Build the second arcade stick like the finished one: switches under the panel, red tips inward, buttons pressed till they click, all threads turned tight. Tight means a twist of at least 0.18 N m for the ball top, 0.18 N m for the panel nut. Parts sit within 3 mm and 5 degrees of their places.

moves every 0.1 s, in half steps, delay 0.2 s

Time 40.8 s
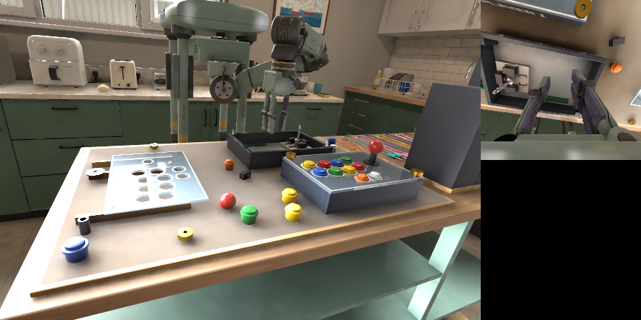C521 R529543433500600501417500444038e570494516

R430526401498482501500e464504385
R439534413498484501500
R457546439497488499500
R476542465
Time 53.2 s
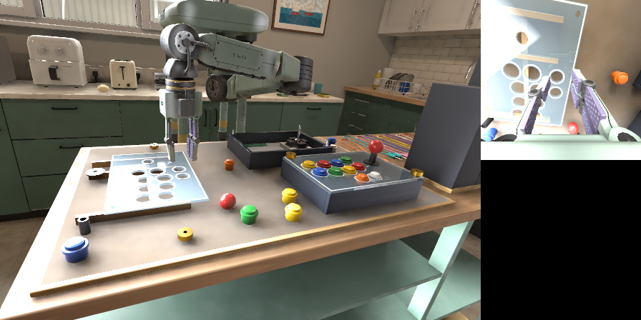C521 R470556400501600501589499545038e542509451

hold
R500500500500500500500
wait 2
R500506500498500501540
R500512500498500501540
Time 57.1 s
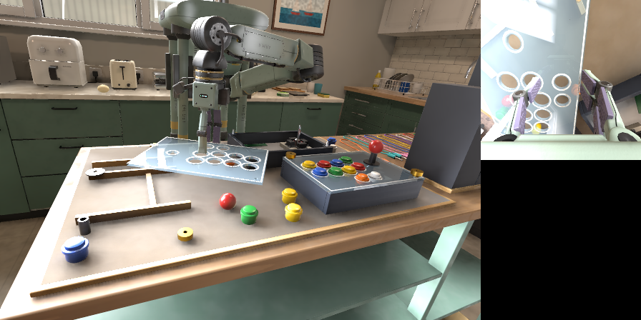C521 R488549409500600500499500600070e555498469

R551480527500408500500e529494548
R551480527499410498500e523488551
R553482526499410498500e524498548
R551480527500410500500e522498549
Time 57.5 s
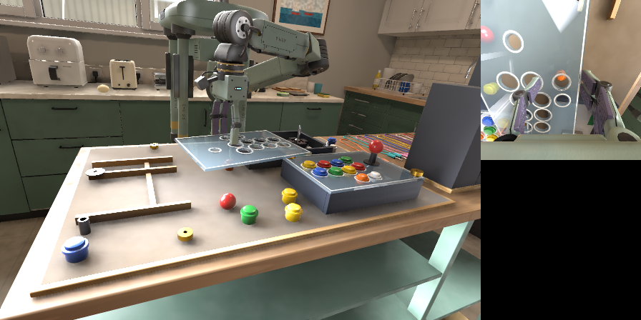C521 R498545414499600500442499581070e559496477

R554482528500408500500e516484555
R554482528501408497500e517492552
R551486527501410497500e515496549
R550494525500412500500e511490553
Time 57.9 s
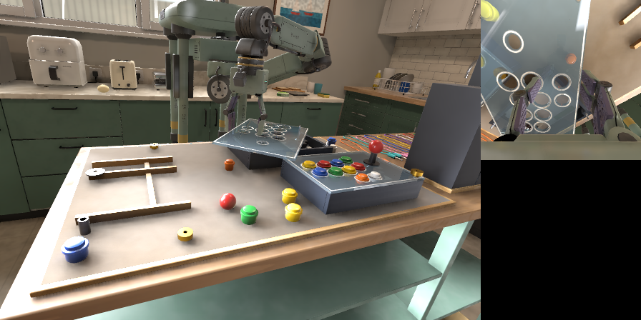C521 R510541420499600500403499524070e564494489

R552498529500410500500e515504549
R552498529501408497500e513502548
R553498526502408499500e504486553
R551498527502410499500e507500546
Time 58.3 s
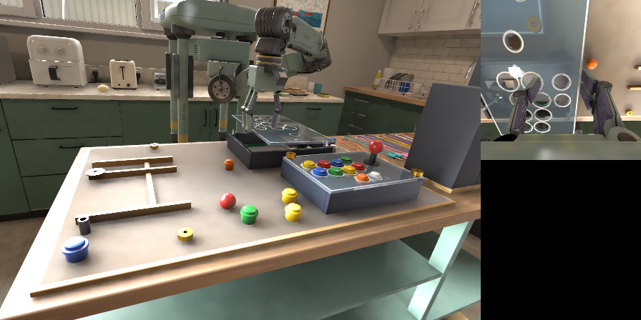C521 R521540426499600499410499456070e568494501

R552498529501410497500e505502547
R552500529501412497500e503498546
R552498529504410498500e505504543
R553498526502410499500e499494544
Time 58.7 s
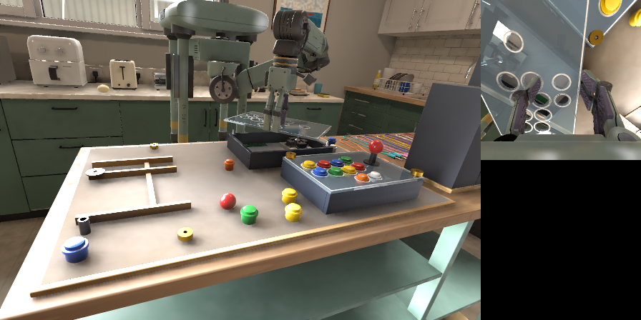C521 R533540432500600499460499408070e570493512

R549500523502416499500e494486542
R538498520502434499500e502506529
R524498514502456499500e506516515
R510498506503482501500
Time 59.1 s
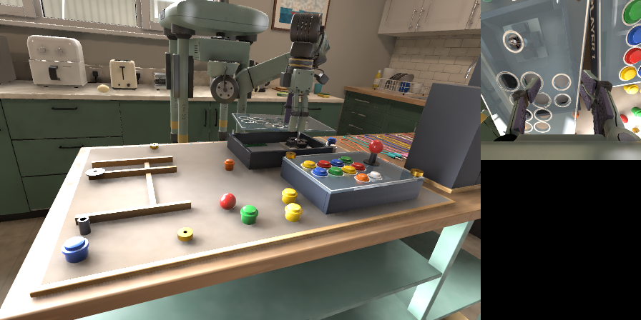C521 R543540438500600500524500403070e570493523

R503498501503496501500
hold
hold
R499508498
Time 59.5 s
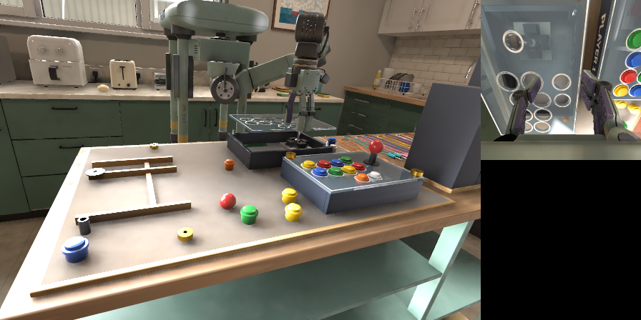C521 R546540439500600501537500407070e570495524

R500518496499500503500
R501534497
R500544500
R498536501
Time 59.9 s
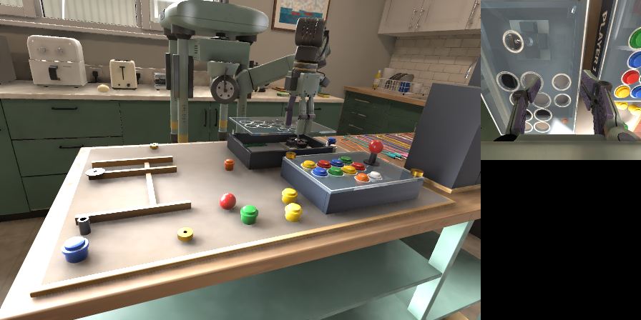C521 R546543438499600500537500407070e571496524

R500526500
R500520500
R498518501
R500516500
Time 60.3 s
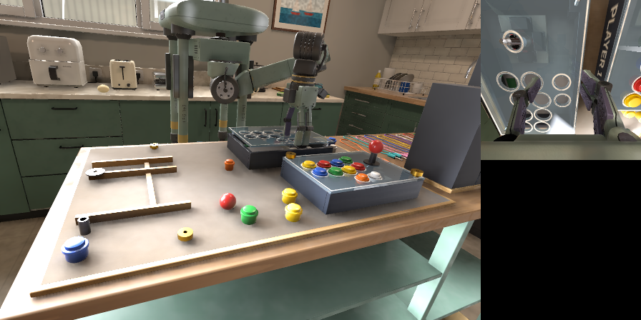C521 R546551439500600500537500407070e572499525

R500512500
R500506500
hold
hold
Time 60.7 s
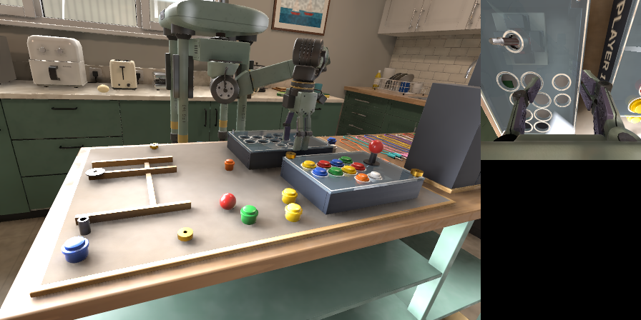C521 R546554439500600500537501407070e572500524

R500498500501500502500
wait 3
R500500500500500500513
hold
R500500500
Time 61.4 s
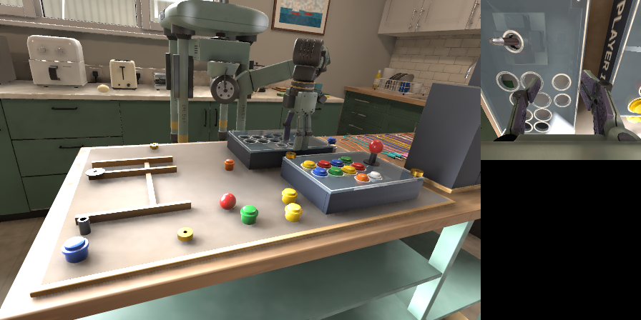C521 R546554439499600501537501407070e572500524

hold
hold
hold
R500492500
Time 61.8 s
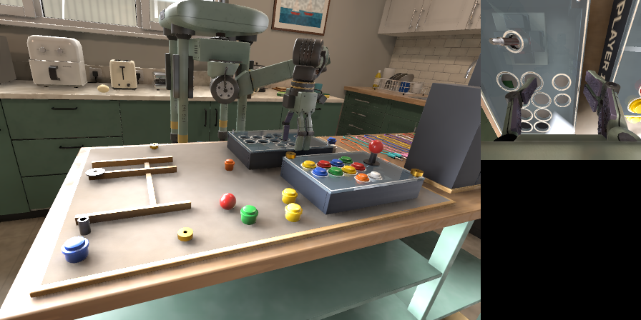C521 R546554439500600500537501407083e572500524

R498476501497500499500
R486466496
R457474480
R428488464502502499500
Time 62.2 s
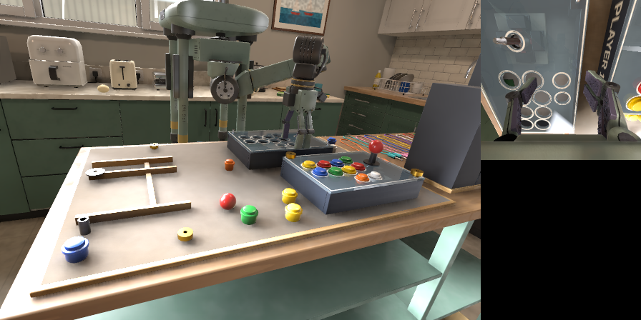C521 R545551439500600499537500407083e572498524

R412498455502504499500
R406502453501504502500e492500411
R406508453499504503500e496524404
R404514450498504501500e487518402
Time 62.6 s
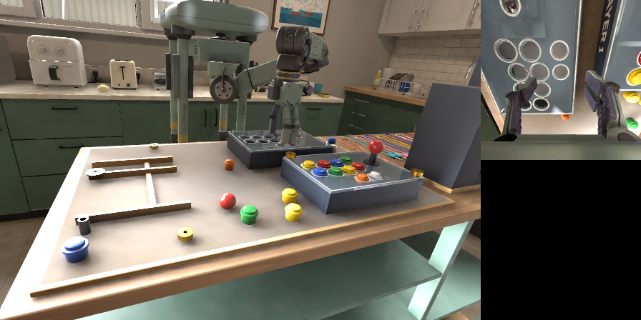C521 R532548432500600500536500407083e570494513

R401518452500504500500e472500403
R410520456e467494415
R428526464498502501500e472500433
R452524474498502501500e482504455
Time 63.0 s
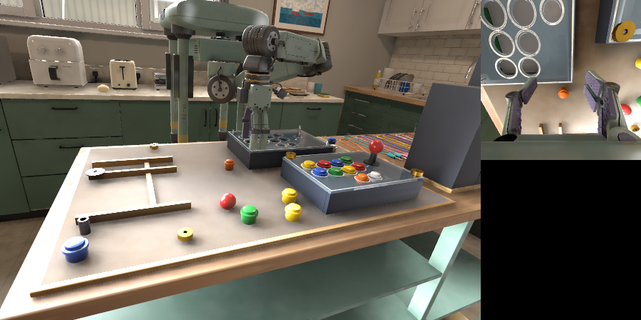C521 R508552420500600501533501405083e564496487

R479512491
R495504498
hold
hold
